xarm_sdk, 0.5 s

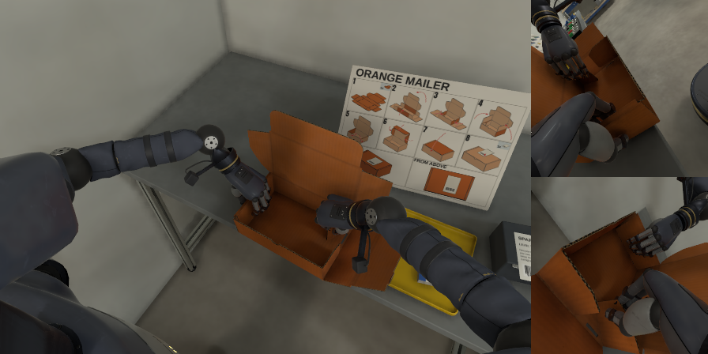R 556 -87 910, 34 4 -94, -11 99 0, 0, tips 24 39 123, 21 51 126, 5 43 121, -12 42 120, -27 49 109. L 513 130 894, -1 0 -100, 3 100 0, 6, tips 15 -40 122, 21 -60 125, 4 -61 125, -12 -61 121, -27 -61 109. Base. Camera 111 -223 1675, 51 37 -78, 51 -86 -7
right.set_servo_cartesian([555.9, -86.7, 910.0, -179.8, 20.1, -173.4])
right.set_gripper_position(0)
right.move_thumb(24.5, 39.5, 123.5)
right.move_index(20.9, 50.9, 125.6)
right.move_middle(5.1, 43.0, 121.0)
right.move_ring(-11.9, 42.3, 119.8)
right.move_little(-27.0, 48.7, 109.0)
left.set_servo_cartesian([513.4, 129.6, 893.7, 179.8, -0.4, 178.4])
left.set_gripper_position(54)
left.move_thumb(14.9, -39.7, 122.1)
left.move_index(21.4, -60.4, 124.6)
left.move_middle(4.1, -61.2, 124.9)
left.move_ring(-12.3, -61.3, 120.9)
left.move_little(-27.1, -61.2, 108.7)
base.move(0.0, 0.0, 0.0)

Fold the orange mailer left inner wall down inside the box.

right.set_servo_cartesian([572.0, -68.3, 900.4, -179.8, 20.0, -171.8])
right.move_thumb(20.4, 71.3, 107.0)
right.move_index(18.7, 29.4, 115.2)
right.move_middle(4.3, 42.4, 120.6)
right.move_ring(-11.3, 41.4, 118.8)
right.move_little(-27.2, 48.7, 109.0)
left.set_servo_cartesian([525.6, 146.6, 891.7, 179.8, -0.3, 180.1])
left.set_gripper_position(4)
left.move_thumb(16.3, -64.0, 110.7)
left.move_index(19.8, -45.8, 118.8)
left.move_middle(4.7, -52.2, 120.7)
left.move_ring(-11.8, -55.1, 118.5)
left.move_little(-27.0, -60.2, 108.5)
